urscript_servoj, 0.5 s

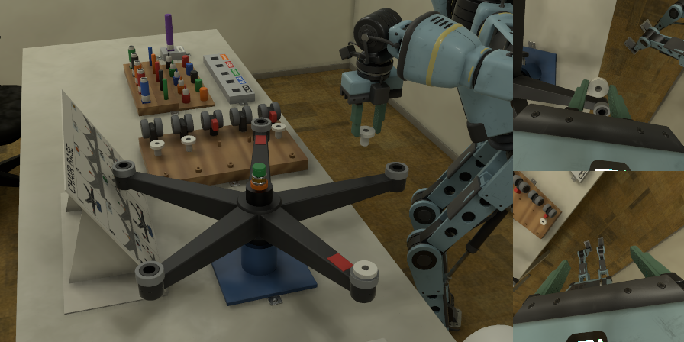R joints 139 35 -73 102 -60 114 -104, 402 -159 455, 0 0 -100, 0 -100 0, 110. L joints 120 112 -89 139 96 -93 -32, 250 449 205, 3 -6 -100, -86 -51 1, 36. Torso joints 434. Base. Camera 181 1631 803, 21 -83 -52, -97 -24 0
servoj([2.4339, 0.6089, -1.2820, 1.7733, -1.0547, 1.9963, -1.8078]) # right
rq_move(0) # right
servoj([2.0947, 1.9579, -1.5605, 2.4213, 1.6688, -1.6257, -0.5604]) # left
rq_move(172) # left
set_torso([0.434])
set_base([0.000, 0.000, 0.0000])

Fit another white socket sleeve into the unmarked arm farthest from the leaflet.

servoj([2.4365, 0.6075, -1.2814, 1.7707, -1.0546, 1.9985, -1.8084]) # right
servoj([2.1234, 2.2509, -1.5194, 2.3710, 1.7300, -1.6745, -0.8926]) # left
rq_move(186) # left
set_torso([0.433])
